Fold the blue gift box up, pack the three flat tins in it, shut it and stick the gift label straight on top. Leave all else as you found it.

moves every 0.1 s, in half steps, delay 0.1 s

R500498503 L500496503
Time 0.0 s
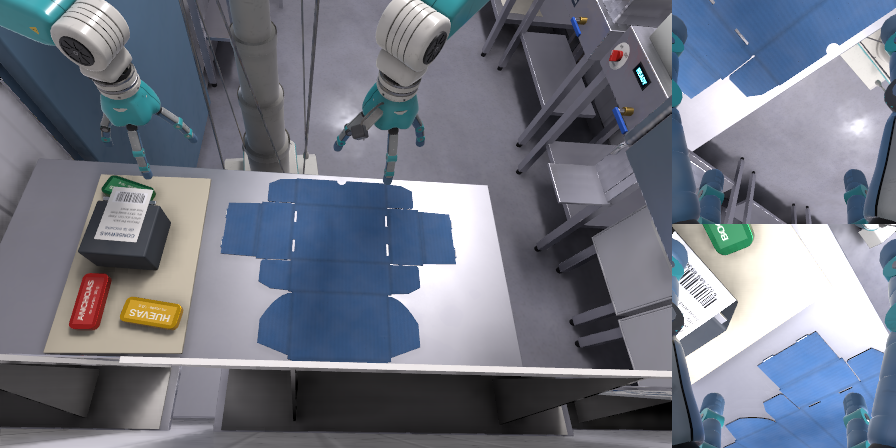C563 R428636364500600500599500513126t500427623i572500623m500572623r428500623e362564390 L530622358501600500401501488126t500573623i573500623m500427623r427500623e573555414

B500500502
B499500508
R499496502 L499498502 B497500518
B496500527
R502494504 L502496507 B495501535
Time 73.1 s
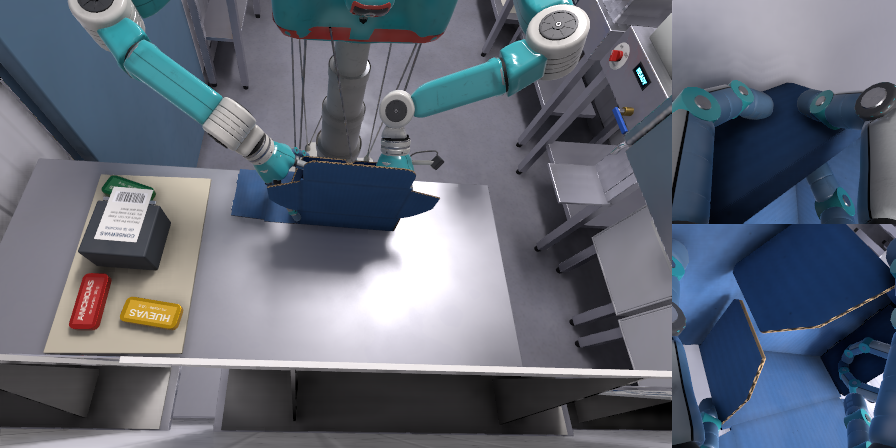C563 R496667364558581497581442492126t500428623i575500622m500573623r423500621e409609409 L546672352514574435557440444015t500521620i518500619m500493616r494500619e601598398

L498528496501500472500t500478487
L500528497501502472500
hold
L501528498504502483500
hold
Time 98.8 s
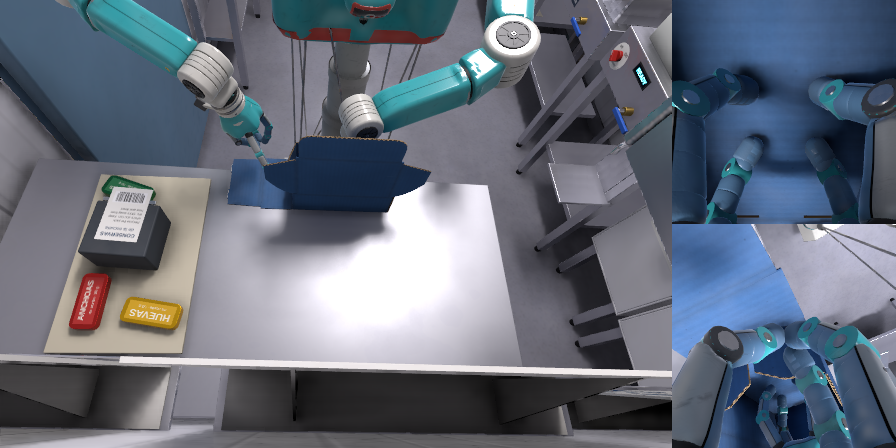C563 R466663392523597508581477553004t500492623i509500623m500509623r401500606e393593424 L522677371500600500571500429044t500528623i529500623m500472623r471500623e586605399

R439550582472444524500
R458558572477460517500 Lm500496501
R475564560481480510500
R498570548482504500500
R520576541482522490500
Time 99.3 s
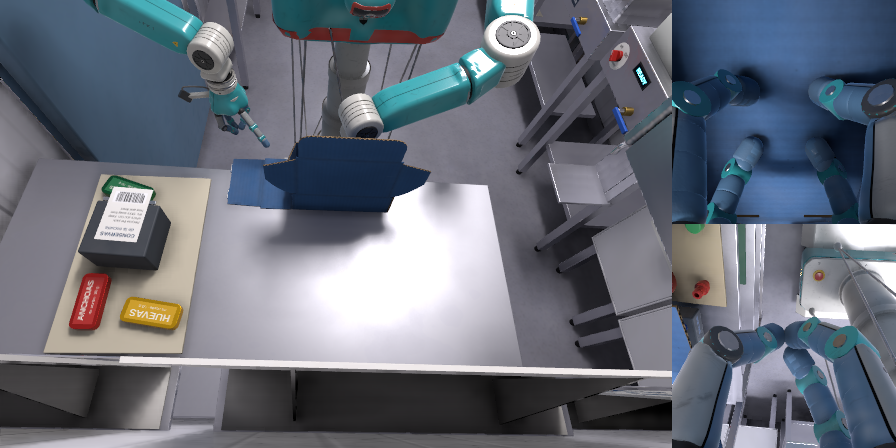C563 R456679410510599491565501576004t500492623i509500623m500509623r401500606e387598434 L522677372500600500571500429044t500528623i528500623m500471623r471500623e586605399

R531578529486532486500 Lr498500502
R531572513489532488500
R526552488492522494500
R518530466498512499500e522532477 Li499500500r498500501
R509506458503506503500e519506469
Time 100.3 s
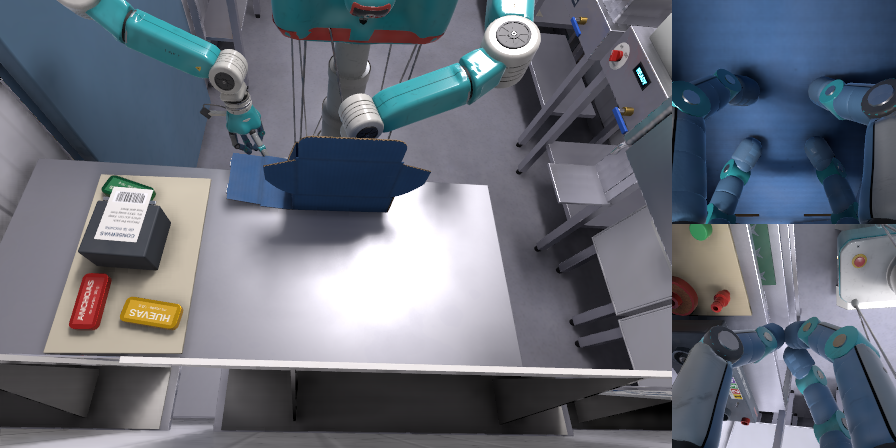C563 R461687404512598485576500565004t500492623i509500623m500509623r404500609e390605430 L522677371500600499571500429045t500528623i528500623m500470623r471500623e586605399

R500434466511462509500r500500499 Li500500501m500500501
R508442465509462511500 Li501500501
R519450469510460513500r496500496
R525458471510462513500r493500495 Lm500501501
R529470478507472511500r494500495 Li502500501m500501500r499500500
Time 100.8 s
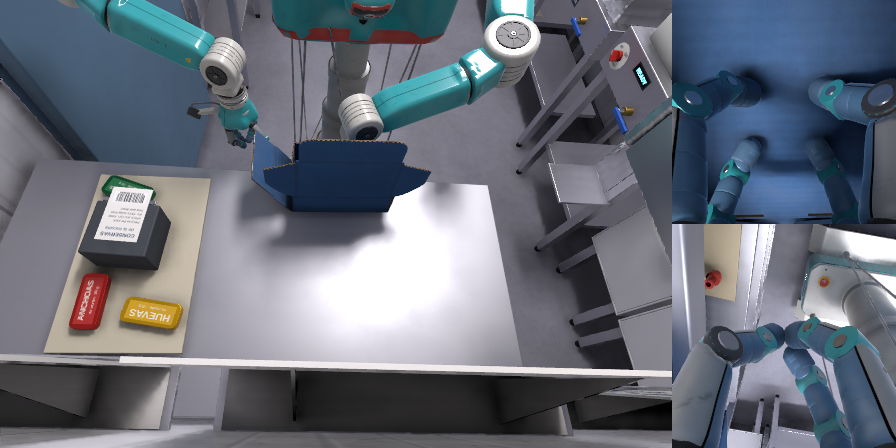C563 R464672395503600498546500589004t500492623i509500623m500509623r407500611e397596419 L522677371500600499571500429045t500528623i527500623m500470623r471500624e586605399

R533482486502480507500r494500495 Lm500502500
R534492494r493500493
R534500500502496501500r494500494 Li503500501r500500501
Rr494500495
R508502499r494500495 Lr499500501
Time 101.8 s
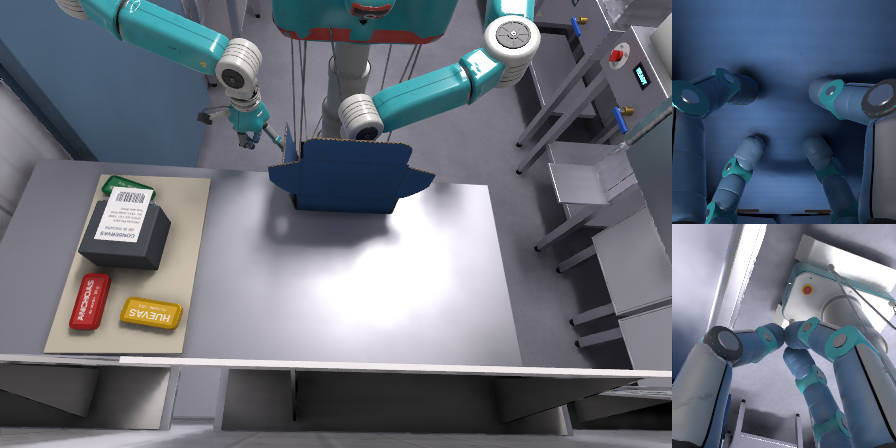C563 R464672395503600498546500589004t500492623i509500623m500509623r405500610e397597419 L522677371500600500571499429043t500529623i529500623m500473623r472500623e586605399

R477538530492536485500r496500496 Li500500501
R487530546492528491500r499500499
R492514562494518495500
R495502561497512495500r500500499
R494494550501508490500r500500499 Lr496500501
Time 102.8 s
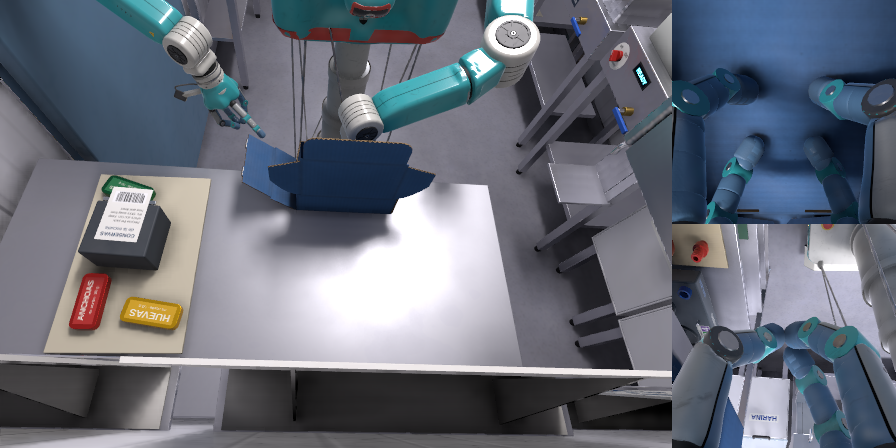C563 R455667405543590497563472573004t500492623i509500623m500509623r401500606e382584446 L522677371500600500571499429043t500528623i529500623m500472623r472500623e586605399

R474452454507502458500 Lm500496500r496500501
R480464468503502469500e496504517
R492482485503500484500
Lr495500501
Li500500501
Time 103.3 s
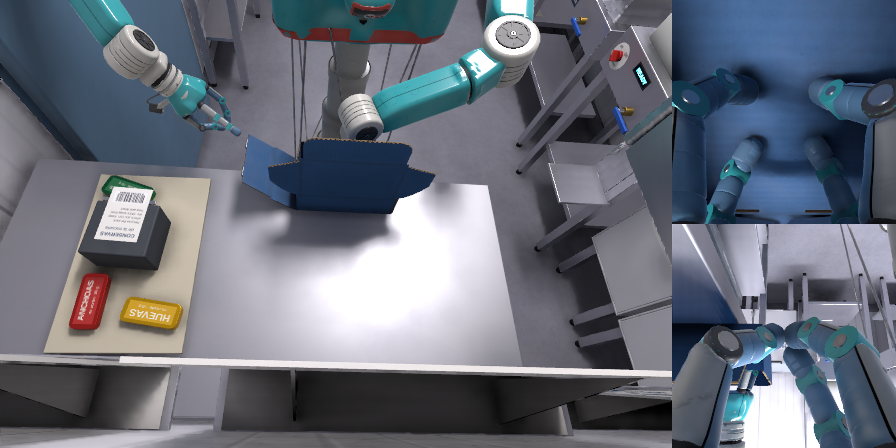C563 R451660398562579500556456571004t500492623i509500623m500509623r402500606e381583449 L522677371501600500571499429045t500528623i529500623m500470623r472500623e586605399

hold
Lm500500501
Rt500490500i508500500m500508500r503500503
Rt500489498r514500511
Rt500488499m500508500r516500512 Lm500501501
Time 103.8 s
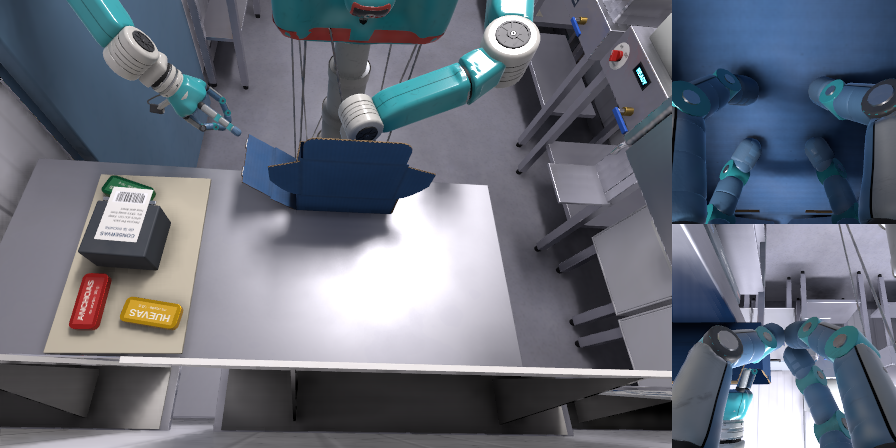C563 R451660398562579500556456571011t500487623i512500623m500511623r403500607e382583449 L522677371500600500571499429045t500528623i529500623m500470623r471500623e586605399

Rt500484500i508500499m500508499r516500511 Lr497500501
Rt500480502i509500500m500509500r517500510
Rt500479501i509500500m500510500r518500508 Lm500501500r498500501
Ri511500501m500512501r515500506
Ri512500501m500512501r510500503 Lr499500501
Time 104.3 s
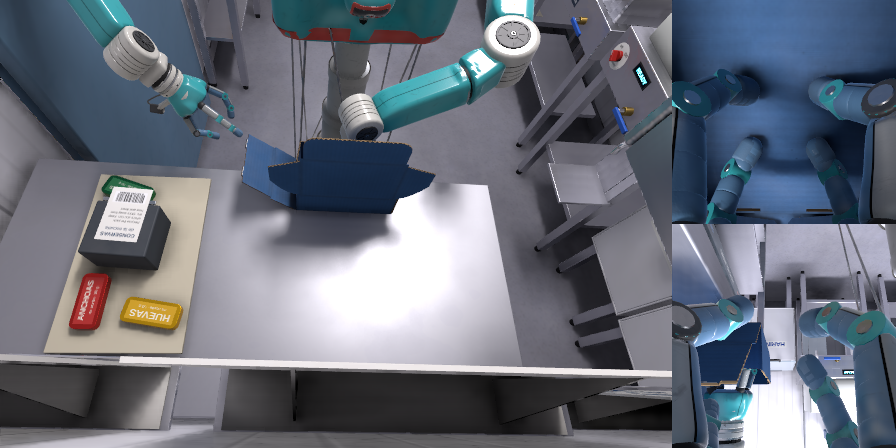C563 R452660398562579500556456571053t500459624i525500623m500526623r430500624e382583449 L522677372500600500571500429044t500528623i528500623m500471623r470500623e586605399

Ri512500501m500513501r508500502
Ri512500500m500513500r507500501 Lm500501500
Ri511500500m500510500r507500501
Ri508500499r506500500 Lr500500501
Rr506500500
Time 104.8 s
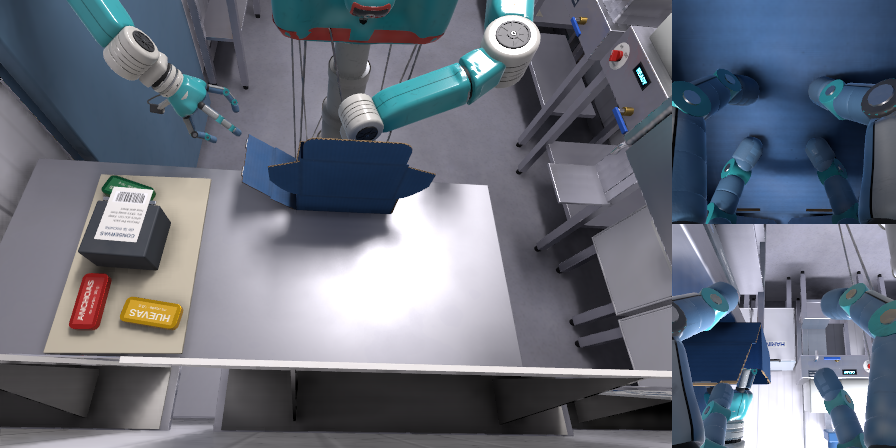C563 R451660398562579500556456571071t500457623i541500624m500541624r441500626e382583449 L522677372500600500571500429044t500528623i529500623m500471623r470500623e586605399

Rr501500499 Lm500502500
Rr506500500 Lr501500500
Rr506500499
Rr507500499
Rr506500499 Li499500500
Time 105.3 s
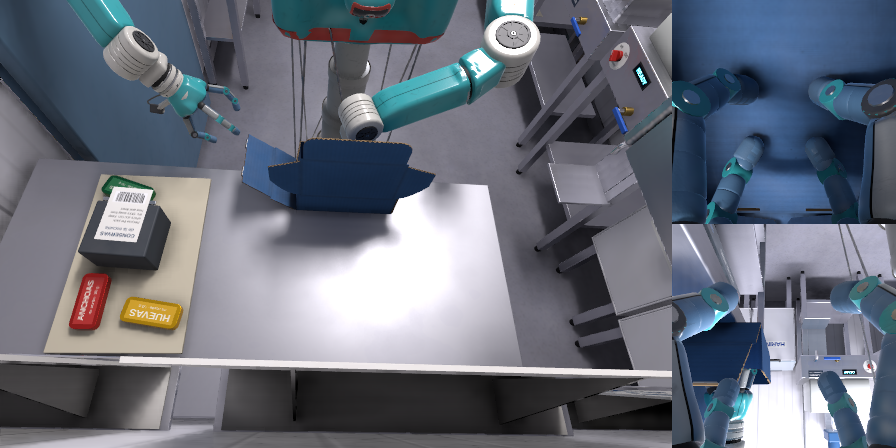C563 R451660398562579500556456571072t500457623i543500623m500542623r449500625e382583449 L522677371500600500571500429043t500528623i529500623m500472623r471500623e586605399

Rr506500499
Rr506500498
Lm500500499
Lr501500500
hold
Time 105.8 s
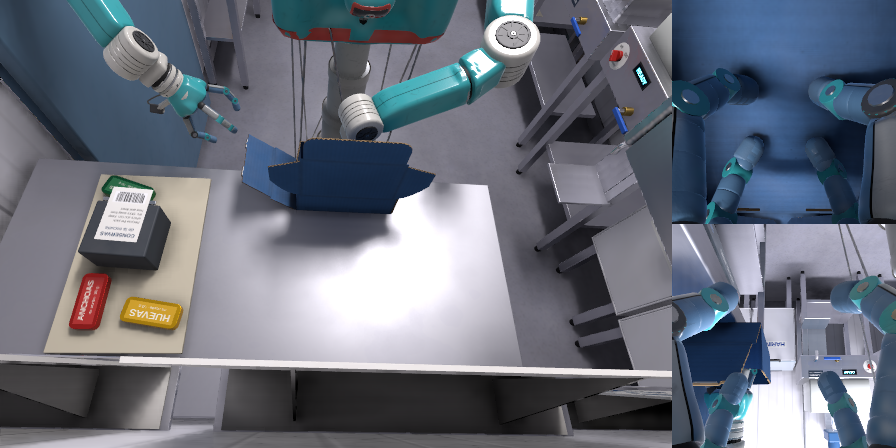C563 R451660398562579500556456571072t500457623i543500623m500542623r457500623e382583449 L522677371500600499571500429043t500528623i529500623m500472623r471500623e586605399

Lm500499500
Lm500499501r502500500
hold
R498500496498500499500 L500506503
R489510482498502493500 L502498504
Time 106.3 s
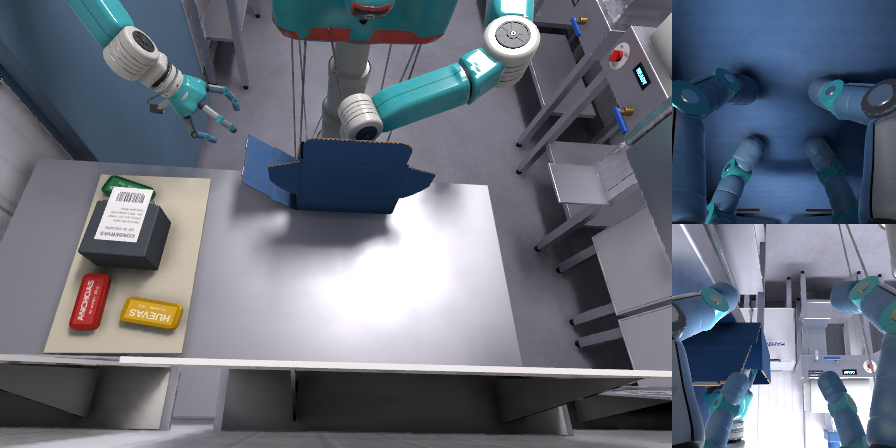C563 R451660398562579500556456571072t500457623i543500623m500542623r457500623e381583449 L522677371500600499571499429043t500528623i529500623m500472623r471500623e586605399

R480520468499502489500 L503490503
R485518456500502487500 L510488501500502500500
R495510444501502490500 L514492499r499500500
R507502427501500493500 L511500499r499500500
R516498416500500494500 L506506500
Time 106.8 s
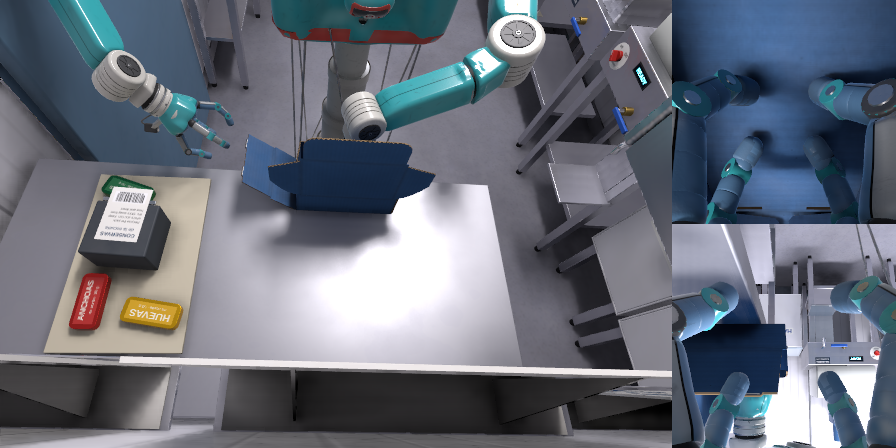C563 R449664386569573499552451570072t500457623i543500623m500542623r457500623e383593442 L524676371500600500570500429044t500528623i528500623m500471623r472500623e588605399

R524502431 L503510500
R532504459498502499500e520522462 L502510501
R553506484e517512467 L500508503
R569502496e517512470 L500508503500502500500i501500500
R579484499500500500500e516504472
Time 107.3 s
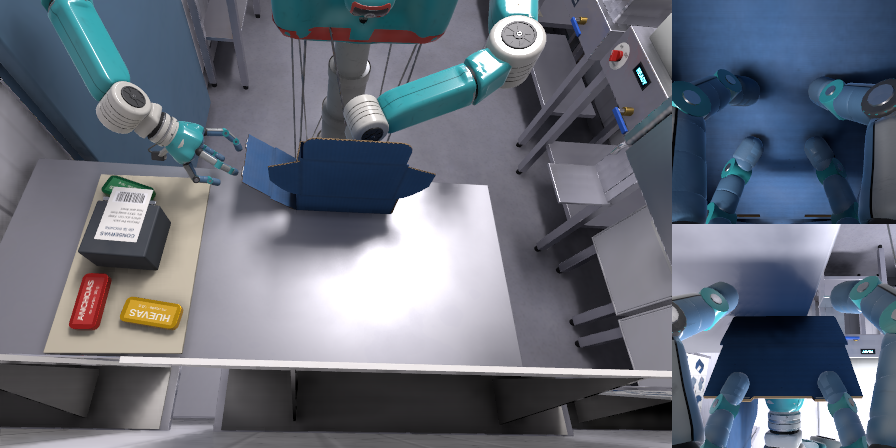C563 R459665373570571499551450570072t500457623i543500623m500542623r457500623e389599431 L524677371500600499570500429044t500528623i528500623m500471623r472500623e588605399

R582466499e518490466
R591464501500500497500m500501500e525492458 L500508503
R588472498m500502499
R575486495501500496500 Li501500501
R559500495501500496500m500503499
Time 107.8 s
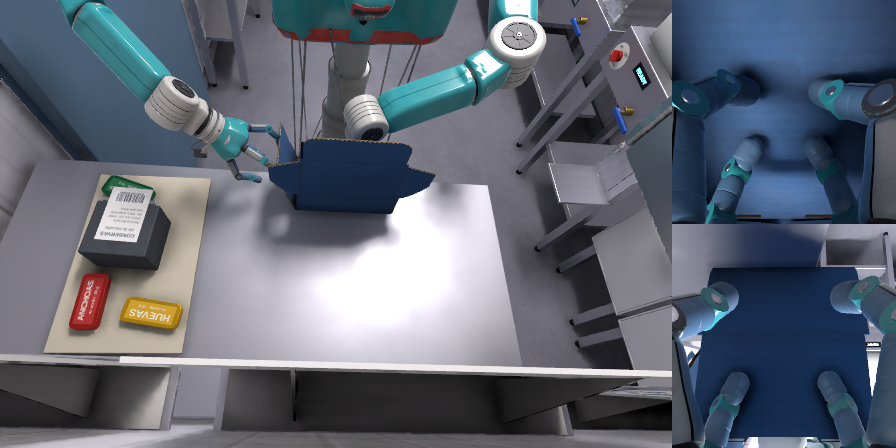C563 R484658373572569499550449570072t500457623i543500623m500543623r457500623e395599421 L524677371500600499570500428044t500528623i528500623m500471623r472500623e588605399

R548506493498500499500
R541508492499500504500m500502500
R536506491501500514500m500501501
R531506492501500527500m500500502r498500501
R524506494501500543500m500499502r495500502e555450444
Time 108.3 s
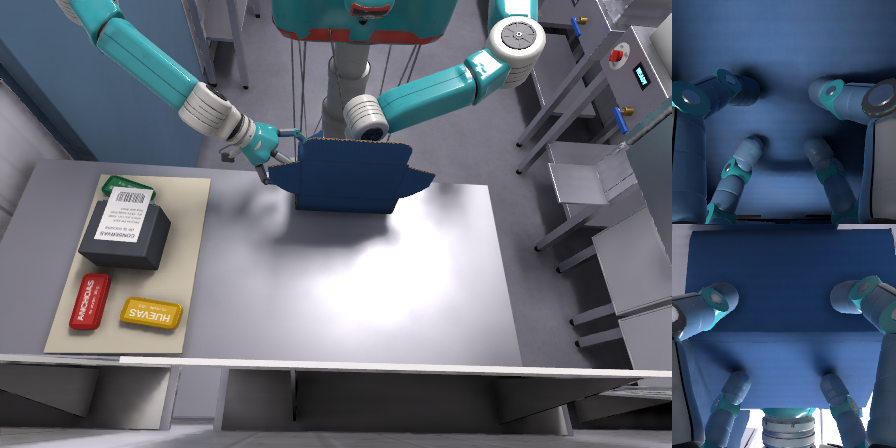C563 R493660371568574499553452570075t500457623i543500623m500545623r459500622e403598412 L524677371500600500570500428044t500528623i528500623m500471623r472500623e588605399

R518510497502500557500m500498501r494500502e573440436
R518512497501500564500m500497500r494500502 Li502500501
R518518497501500564500m500496498r497500500
R518522497501500564500m500496498r501500499
R515522497501500558500m500497498r504500499
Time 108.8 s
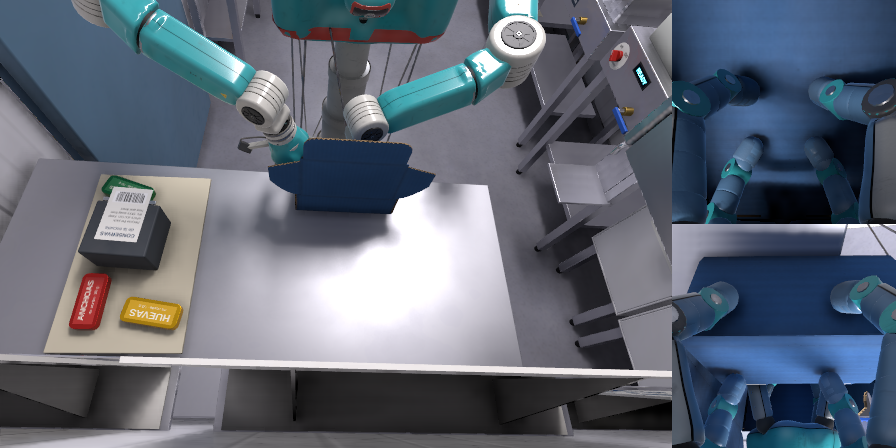C563 R498666370516599500571488570071t500457623i543500623m500542623r453500624e427587396 L524677371500600500570500428044t500528623i528500623m500471623r472500623e588605399

R510512498499500536500 Lr499500501
R502504501500500513500m500501500
Ri498500501m500503502r504500499
Rt500501499r505500498
R499502502497500500500t500505500i499500500m500496501r505500500
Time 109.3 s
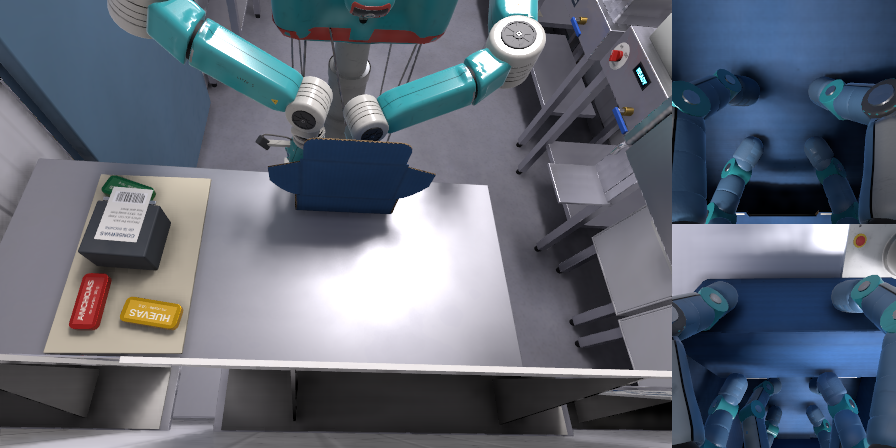C563 R499667370500600500572500570073t500457623i544500624m500543623r456500623e436586393 L524677371500600499569500428044t500528623i528500623m500472623r472500623e588605399

R497508500487500497500t500501500m500495500r505500500
R497512497477500493500r505500501e482494506
R495512496472500492500t500499500m500495500r505500500e482496506
R494510495470500493500t500499500m500495500r505500500e478498507 Li503500502
R491508495467502490500i501500500r505500500
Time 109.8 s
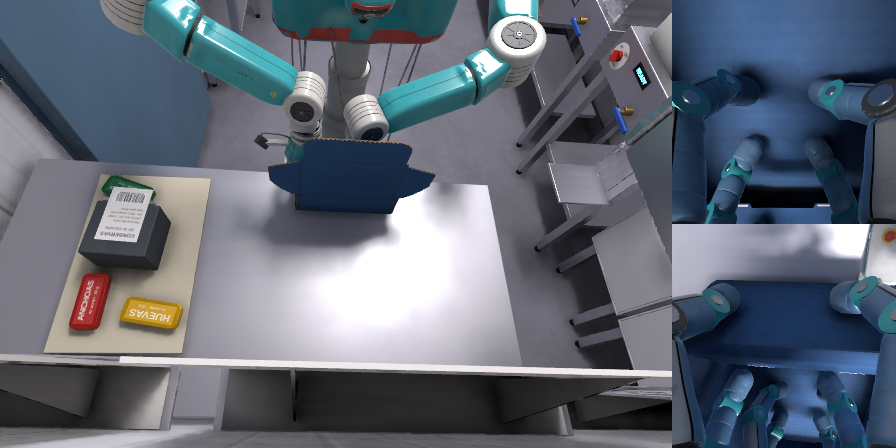C563 R498670369505598480572510569070t500458623i543500623m500540623r463500623e432585394 L524677371500600499569500428043t500528623i528500623m500472623r472500623e588605399

R490506494467502490500m500495500r505500500
R489502491465504492500m500495500r505500500
R491504492465504492500r505500500 L500506503
R491502492468504491500m500495500r505500500 L497496503
R491502492470504493500m500499500r505500500 L495486503
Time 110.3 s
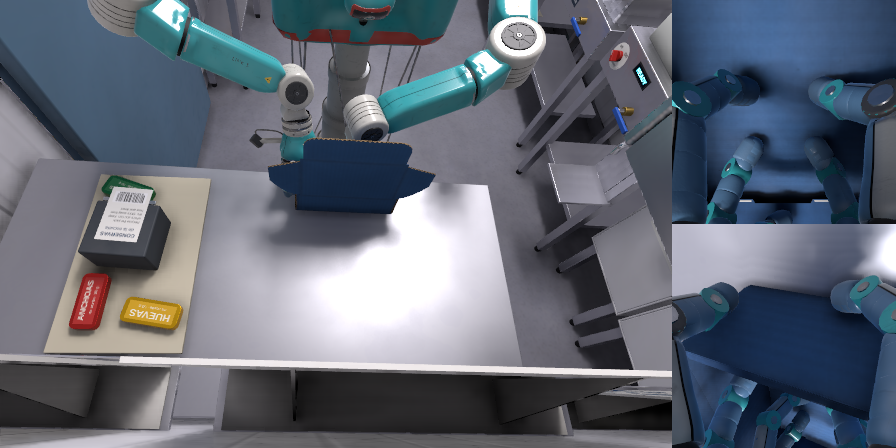C563 R496671366513586451576523561067t500457623i544500623m500538623r470500623e425590396 L524677371500600500569500428044t500528623i529500624m500471623r471500624e588605399

R491502495470506493500r505500500 L493480502500498500500
R496500499472504492500m500501500r505500500 L494480500i499500499
R497498500484502494500r505500500 L496486502r501500500
Rr505500500 L499494502
R500498500r505500500 Li499500499r501500499
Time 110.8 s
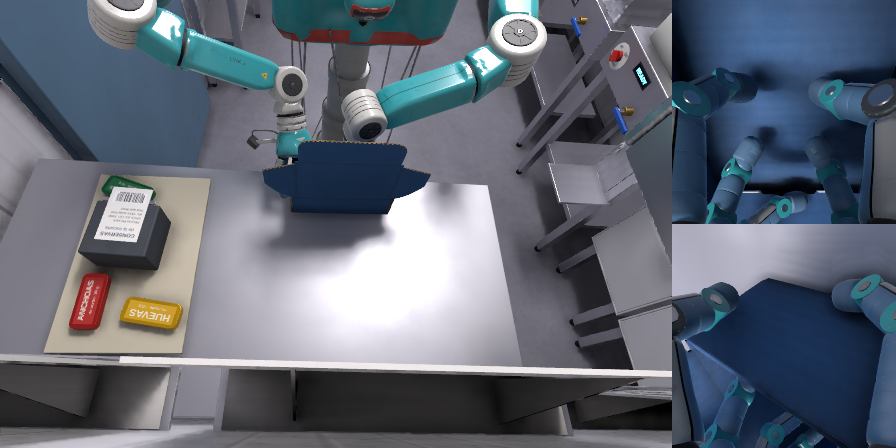C563 R495671365516575436579529554068t500457623i544500623m500538623r477500623e422597398 L523674371500600500570500429044t500528623i529500624m500471623r471500624e588604399

R502498501499500502500r505500500
Rt500502500i498500500m500497500r502500499
Rt500507499i490500499m500490498r508500496
Rt500511498i483500497m500484496r514500493
Rt500512497i481500496m500482495r516500492
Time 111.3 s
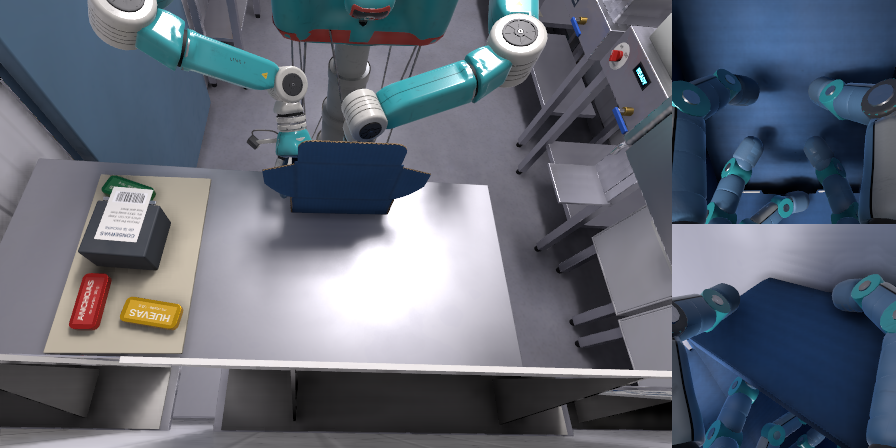C563 R495671364515575436579530554055t500463623i542500623m500532622r481500622e423597398 L523674371500600500570500429044t500528623i528500623m500471623r472500623e588604399

R500498500i482500497
R491498479t500514496i474500492m500481492r522500487 L488492480
R480496452t500521491i466500484m500474485r529500476 L472484447
R474496438 L466476435
R475498440i469500484 L472472437
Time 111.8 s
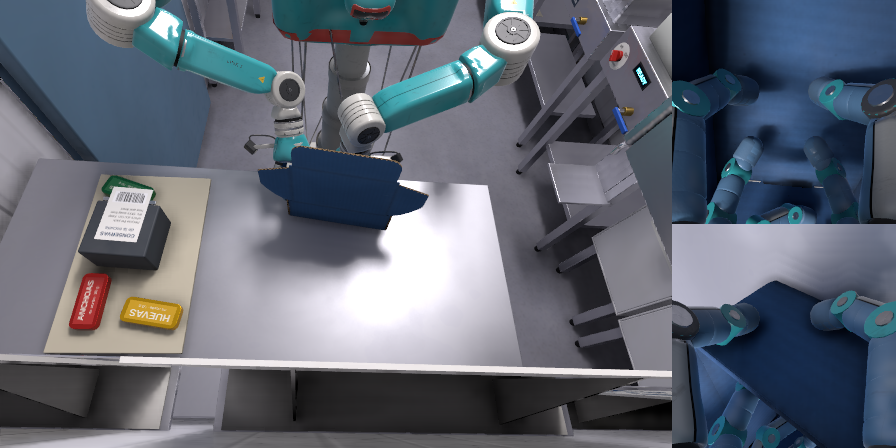C563 R492671358515575436579530553031t500473620i529500621m500517618r489500619e421595399 L519672364500600500570500429044t500528623i528500623m500471623r472500623e578603400

R480498449e500486500 L483468449
R484498457 L491468464
R488496471498502499500 L495478478497502500500
R495498490
L500496500
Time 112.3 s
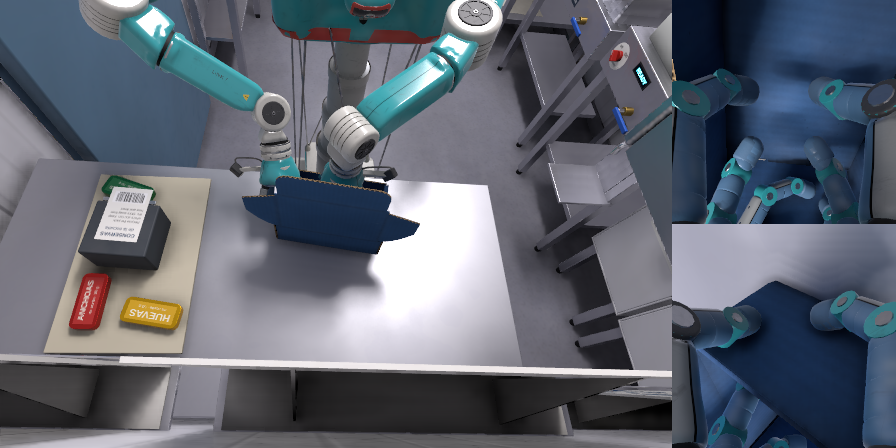C563 R488671346515575436579530553030t500473620i529500621m500517618r489500619e421593399 L516666353500600500569500428044t500528623i528500623m500471623r472500623e567600404

L502496501
hold
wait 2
L500498503
hold
hold
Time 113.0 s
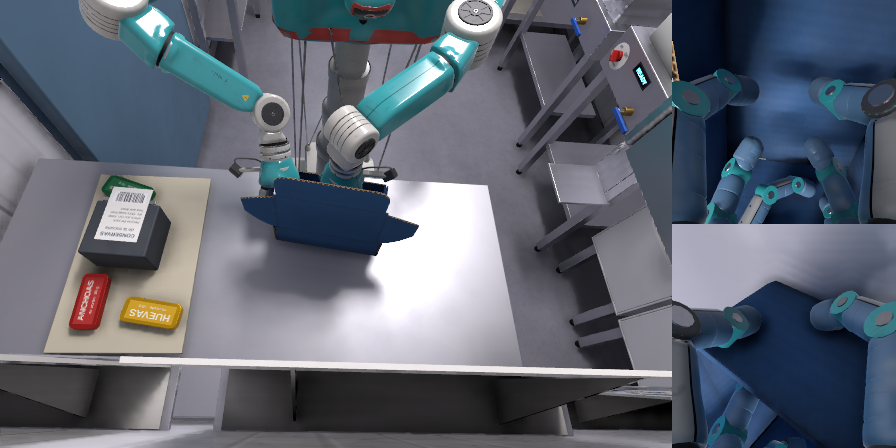C563 R488671346515575435579530553030t500473620i529500621m500517618r489500619e421593399 L516666353500600500569500428044t500528623i528500623m500471623r472500623e567600403

L516478493500514500500
L535456483502526501500
L547444479502522501500
L548442483500512500500
L546442486
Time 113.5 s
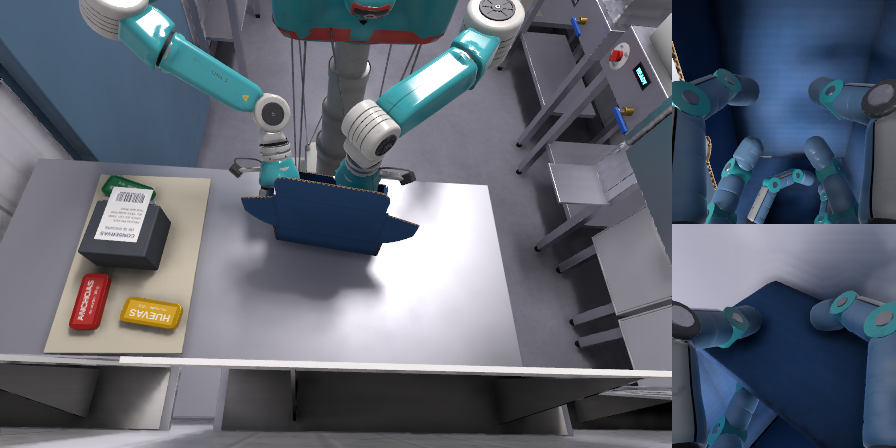C563 R488671346515575435579530553030t500473620i529500621m500517618r489500619e421593399 L525656349500600500558500419044t500528623i528500623m500471623r472500623e576594400

L543446489
L528464495
hold
hold
L500498500
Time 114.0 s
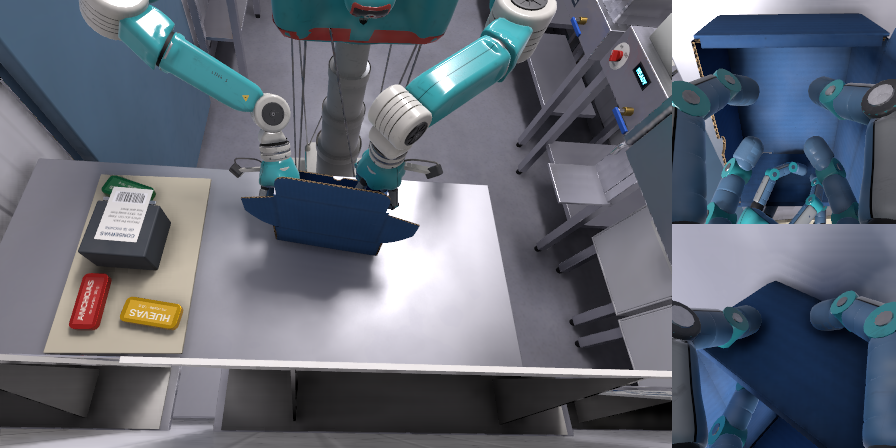C563 R488671346515575435579530553030t500473620i529500621m500517618r489500619e421593399 L530648348500600500558500419044t500528623i528500623m500471623r472500623e583590398

hold
hold
R499496502497500485500
R496496502495500472500
R495496503494500474500
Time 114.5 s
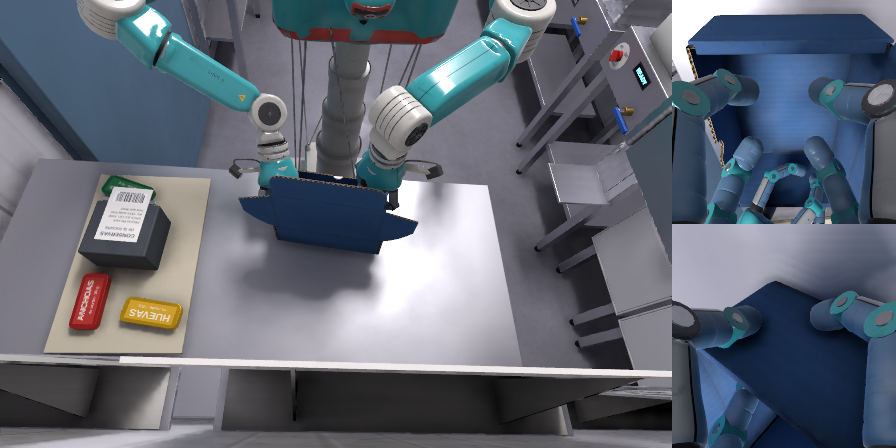C563 R488671346522572434582523552030t500473620i529500621m500517617r489500619e417595401 L531648347500600500558500419044t500528623i528500623m500471623r472500623e582590398

R497496503496500480500
hold
hold
hold
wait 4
R500496503500500497500
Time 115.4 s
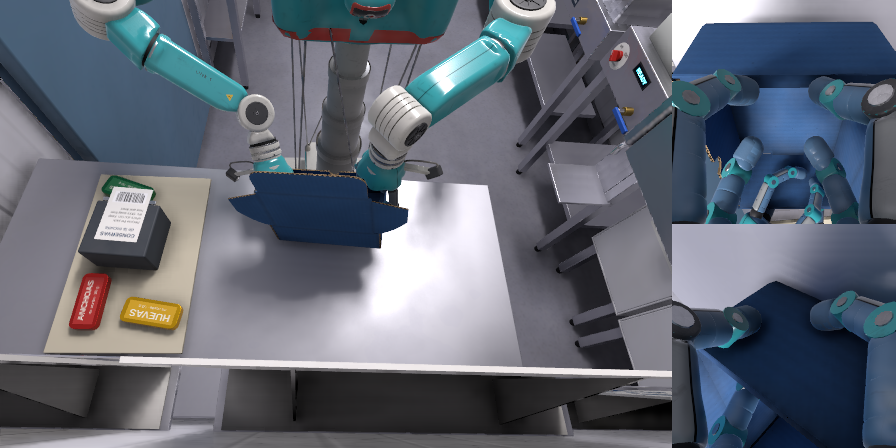C563 R488671346528569433584516552030t500473620i529500621m500516617r489500619e414597403 L531648347500600500558500419044t500528623i528500623m500471623r472500623e582590398

hold
hold
L497500503
L496504505500498500500
L497512503
L503520503
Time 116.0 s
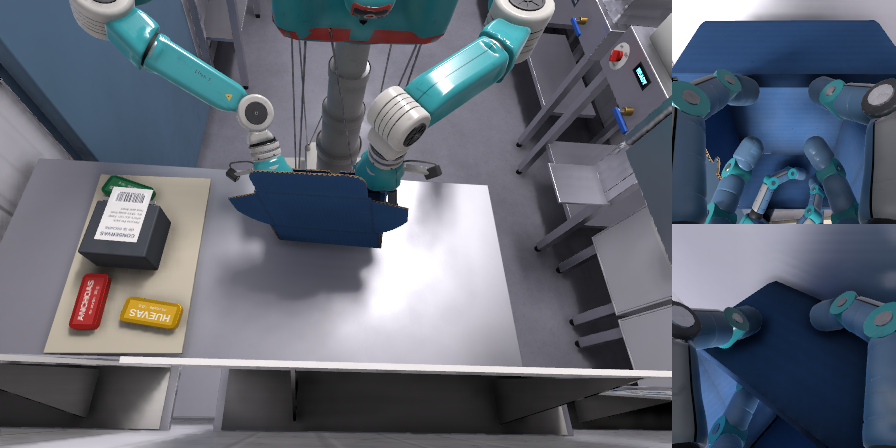C563 R488671346529569433584516552026t500475619i528500621m500514617r490500618e413597404 L530649348500600500559500419044t500528623i528500623m500471623r472500623e582591398

Rm500484489r526500478 L507528501
Rt500512494m500486491r525500479 L509532502
Rt500510495m500488492 L506534502
R499496502498500499500t500508497m500489493 L508532499
Rt500506498 L507522501
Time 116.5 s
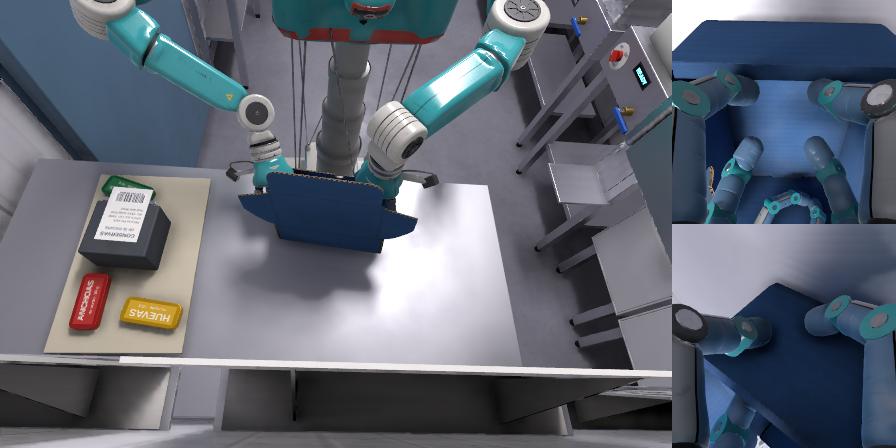C563 R488671346528569434584517552014t500482617i524500619m500509614r493500617e414597403 L532659347500600500559500419043t500527623i527500623m500471623r472500623e583596398

Rt500505498r524500478 L506512502
L504506501t500502500i502500501
Ri475500487
Ri475501487 Li503500501
Ri475501487 Li504500501
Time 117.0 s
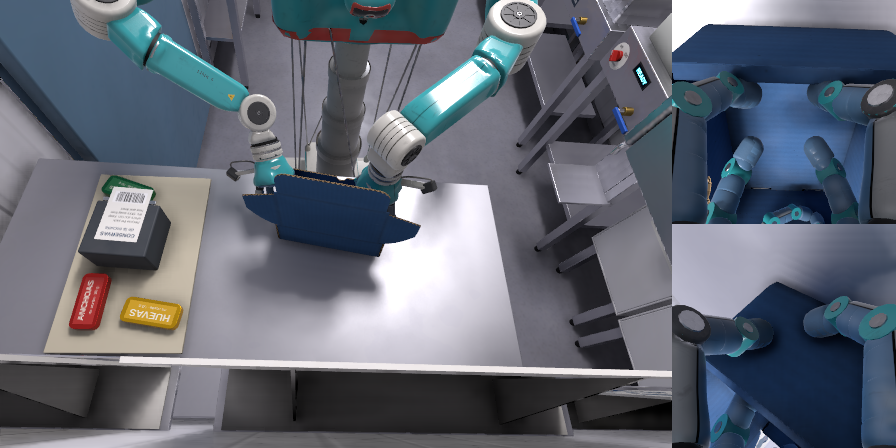C563 R488671346527570434583518552014t500482617i525500619m500509615r492500618e414597403 L532661348500600500559501419043t500527622i526500623m500471623r472500623e583597398

Ri475501487 L503498500t500503501
Ri475501487
R499496502498500496500i475501487r525501477 Li505500501
R500496503501500508500t500504498i475501487r525501477
R502498501505500522500i474501486m499489493r525501477 Lt500503501
R502500501505498528500t500505498i475501486m499490493r525501477 L500494500t500503501i505500501
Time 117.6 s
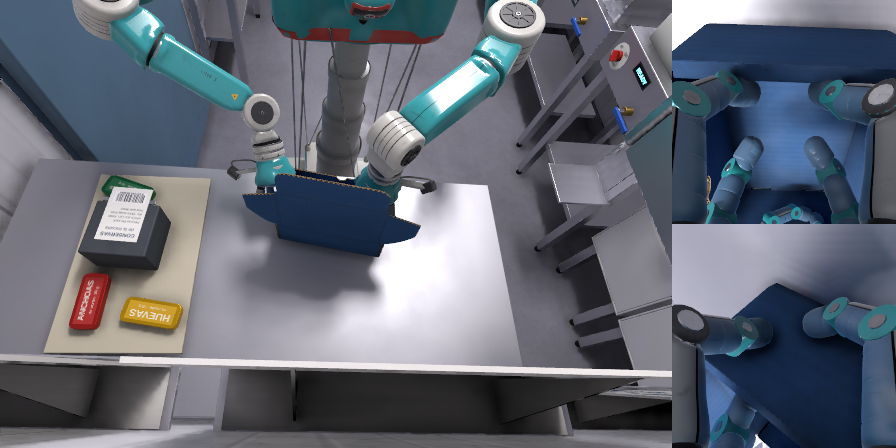C563 R488671346517574435581527553014t500481617i522500619m500509614r493500617e418594400 L532661347500600500559501419044t500529623i529500623m500471623r472500623e583597399

R502502501504498529500i477502487m499490493r525501477 L496490502i504500501
R500504503505500528500i480502488m499490493r524501477 L492488504i503500501
R500508503505500525500t500506497i481502489m499491494r524501478 L492490504t500501500i500500501
R502512501505500522500i482502490m499491495r524501479 Lt500498500i498500500
R500514503505500522500i482502490m498491495r523501479 Li497500499
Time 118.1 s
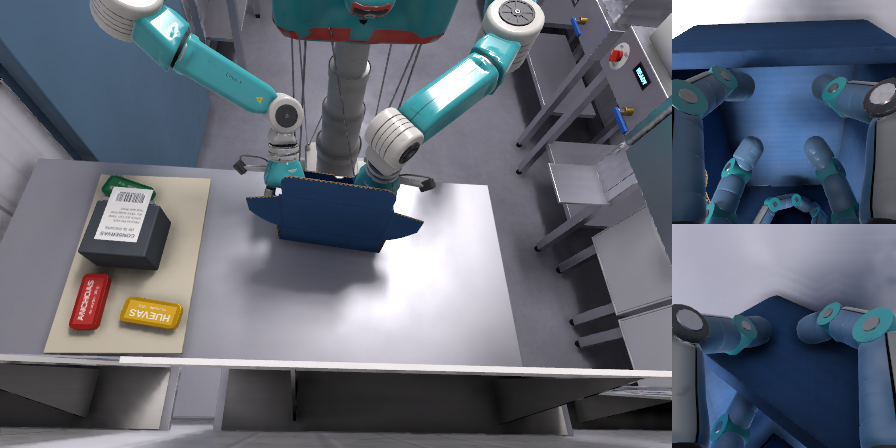C563 R488672346498578438572544554015t500480618i519500618m500508614r494500616e429590395 L531659348500600500559500419045t500530624i531500624m500471623r472500623e581596399

R500516503504500520500i483502490m498492495r523501479
R499518502506500515500t500508496i484502491m498492495r523501479 Lt500499499
R499518502505498510500t500509496i485502492m498492495r523501480
Ri485502492m497492496r523501480
Ri486502492m497492496r522501480
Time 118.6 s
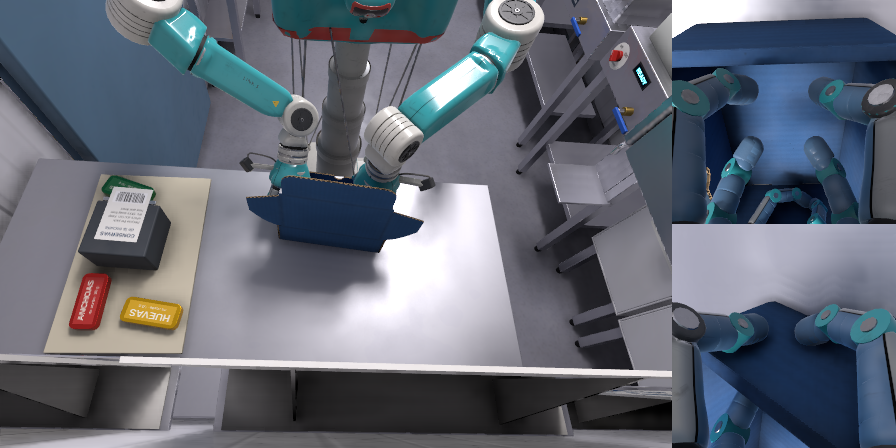C563 R488672346491579439568550554016t500479618i518500618m500508614r494500616e435590393 L531659348500600500559500419044t500528623i529500623m500471623r472500623e581596399

Ri486501492m497492495r522501480
Ri483500490m500490494r521500483
hold
L500498497
hold
L498498496
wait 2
L500500500
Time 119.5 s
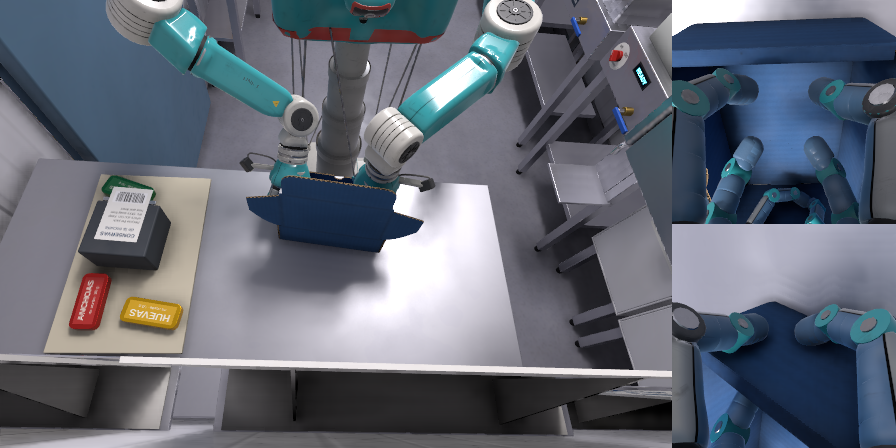C563 R488672346491579439568550554016t500479618i518500618m500508614r494500616e435590393 L531659348500600500559500419044t500528623i529500623m500471623r472500623e581596399

R497518503t500505499i490500495m500497499r516500489
R499522502t500501500i496500498m500502501r511500493
R499524502t500497501i501500500m500506503r507500496
R499522502t500496502i504500502m500509505r504500498
R499518502t500495502i506500503m500509505r502500499
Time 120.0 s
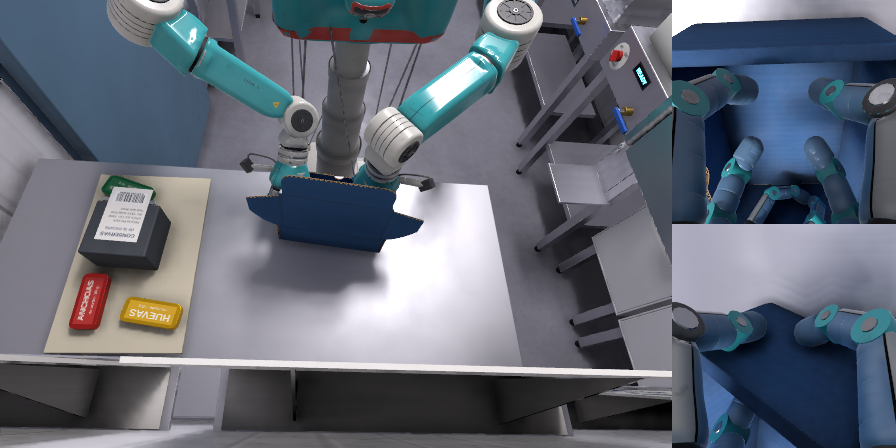C563 R488674346491579440567550555022t500476619i518500618m500511615r494500616e435590393 L531659348500600500559500419044t500528623i529500623m500471623r472500623e581596399

Rt500506500i496500500m500498501r511500498
R497514500i496500499r509500499
Rt500506500
Rt500505499r510500496
Ri498500500m500500501
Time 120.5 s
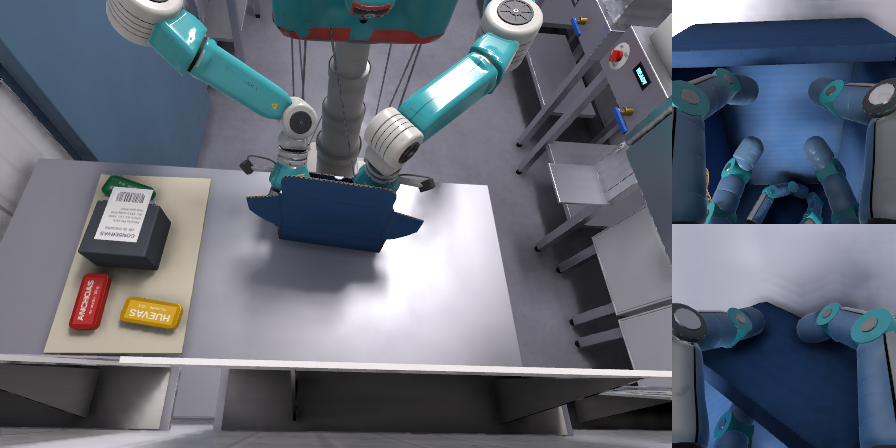C563 R488674347492580441567548556023t500476621i520500620m500512618r496500619e435590393 L531659348500600500559500419044t500528623i529500623m500471623r472500623e581596399

hold
Ri499500500
hold
R497510500t500502500r505500498
R500500503t500501500i499500500r501500500
R502496504t500499500i501500500m500501500r499500500e507498498
R503496503t500497500i503500500m500503500r497500500e507498498
Rt500496499i504500500m500504500r497500499e507500498 L500496503
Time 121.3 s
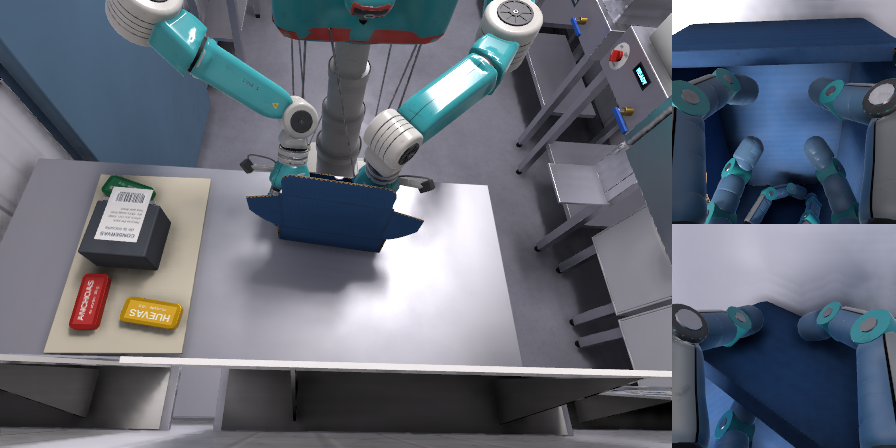C563 R489673347491580441567549556027t500473622i521500620m500514619r493500620e435589393 L531659347500600500559500419044t500528623i529500623m500471623r472500623e581596399

L500494503
Ri501500500r498500500 L500482503
Rt500502500i498500500 L502462504
R500492503501504498500t500504500i498500500 L508452509
R500486503505510494500t500503501i501500501m500507502r491500502 L514452514
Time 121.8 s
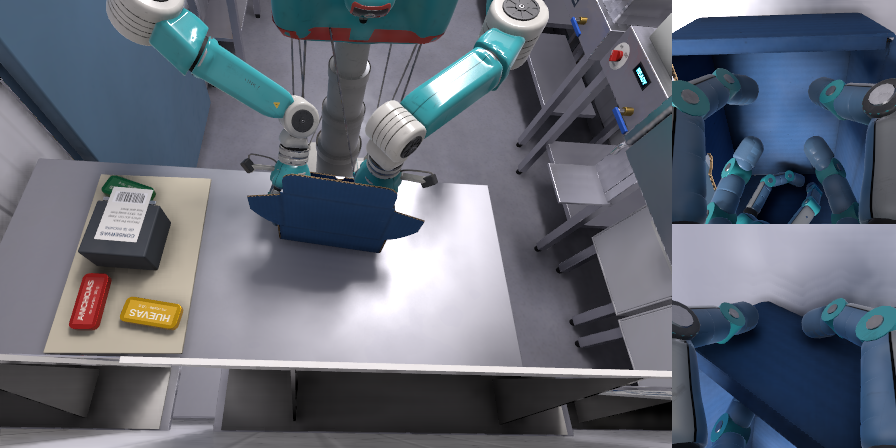C563 R489673347491581442569547555030t500473621i522500620m500516619r491500620e435589393 L532652348500600500559500419044t500528623i529500623m500471623r472500623e584592398

R500478503511514491500t500501501i503500502m500508503r487500502 L532454522499498502500
R499472504519514490500 L559460532496494502500
R500464506527512489500t500499501i503500501m500505502r488500501 L584466540495494503500
R502460510536506491500t500498501i503500501m500504501r491500501 L593470542496496505500
R501456514542502491500i503500501m500504501r493500501 L593474539496498505500
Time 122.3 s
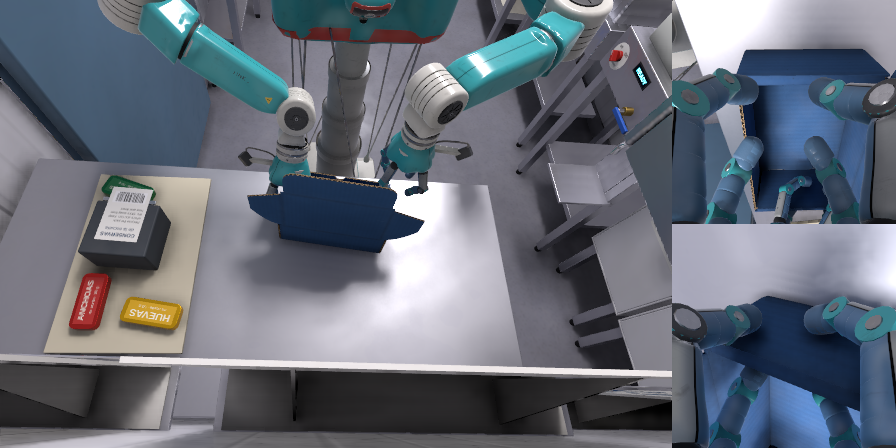C563 R489665349494593464577527557039t500473623i526500622m500525622r475500622e433583394 L551643357497600495562498421044t500528623i529500623m500471623r472500623e610586398

R500454518545500491500 L591478535497498503500
R498452524542500491500m500503501 L588480533497500503500
R490450531533500492500 L589482531497500503500
R465448536524500497500 L582488527497500503500
R434446544517500499500i501500500 L567490523
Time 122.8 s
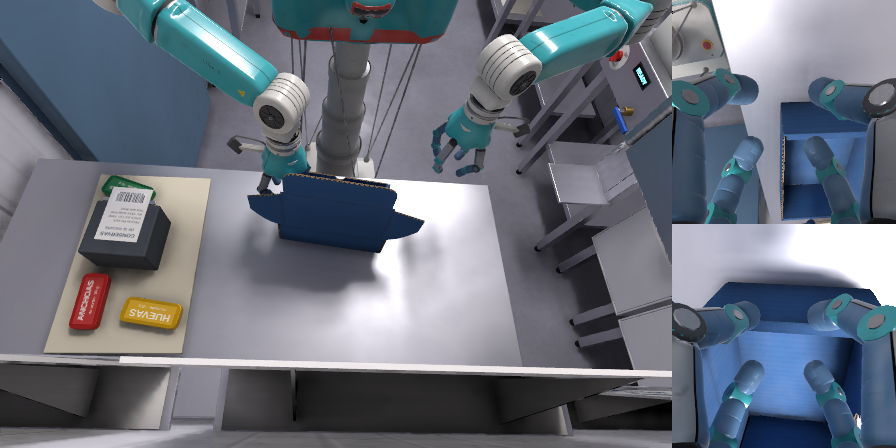C563 R484652357499600494578504562043t500472623i528500623m500528623r472500623e427577397 L574639365494599492562498422044t500528623i529500623m500471623r472500623e636583408

R417448548513500498500 L542494515
R413452553508500496500e421466556 L518496507498500499500
R421458556e427464561
R431464562497500497500
R439468566493500496500
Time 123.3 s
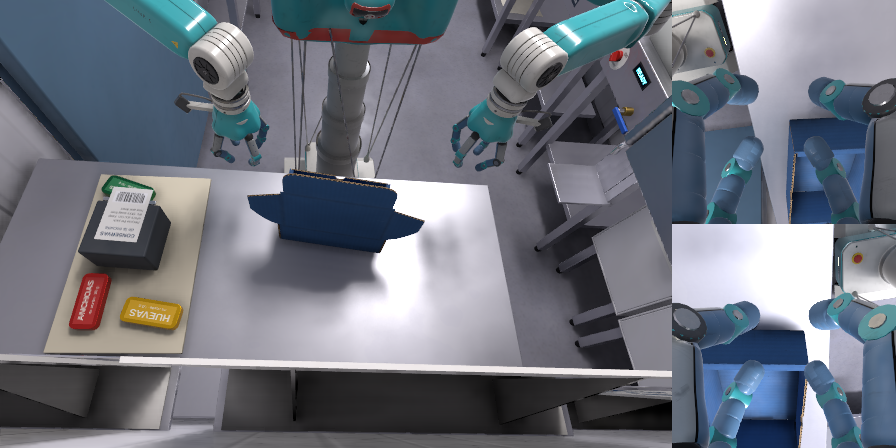C563 R464642370502600498578500562043t500472623i528500623m500528623r472500623e406568412 L578639366494599491562497422044t500528623i529500623m500471623r472500623e641582411

R441472573488500495500
R456480557487500497500
R480490530
R498496506
hold
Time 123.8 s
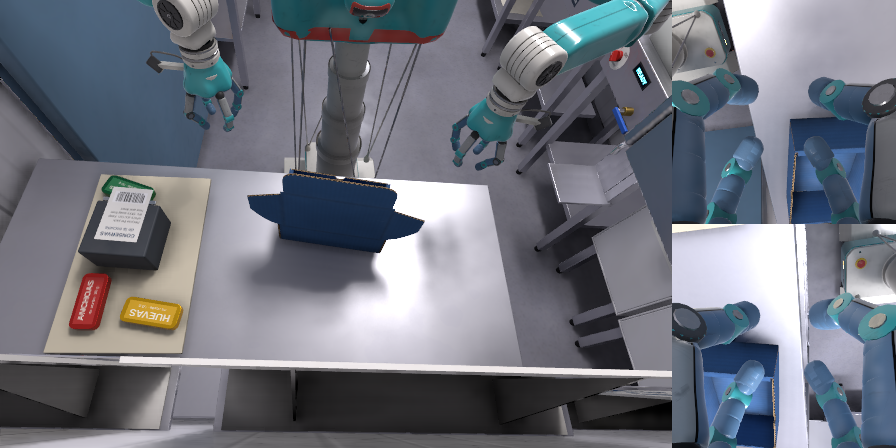C563 R455638381504599490578503562043t500472623i529500623m500528623r472500623e395566426 L578639366494599491562497422044t500528623i529500623m500471623r472500623e641582411

hold
hold
hold
R499498502 L502496504
L500496506
